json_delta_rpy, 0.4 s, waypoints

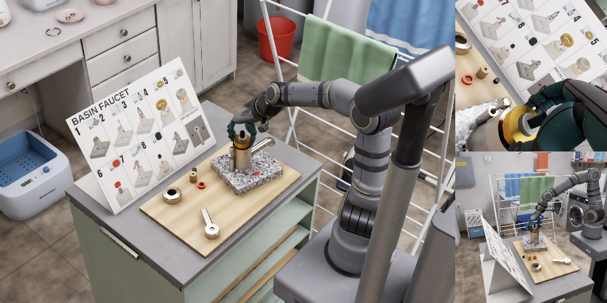R 486 -61 145, -2 0 -100, 98 18 -2, 41, tips 11 13 104, 21 67 105, 5 66 105. Base. Camera -319 912 1212, 50 -56 -66, -75 -66 0

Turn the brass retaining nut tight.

{"arm": {"position": {"x": -0.4, "y": 1.5, "z": -0.1}, "rotation": {"roll": -0.2, "pitch": -0.5, "yaw": -39.0}, "grip": 0.32, "thumb": {"thumb_x": 5.5, "thumb_y": 32.4, "thumb_z": -10.0}, "index": {"index_x": -2.6, "index_y": -17.4, "index_z": -3.8}, "middle": {"middle_x": 0.0, "middle_y": -15.9, "middle_z": -4.8}}, "base": {"forward": -0.2, "left": -0.1, "turn_left": 0.0}}
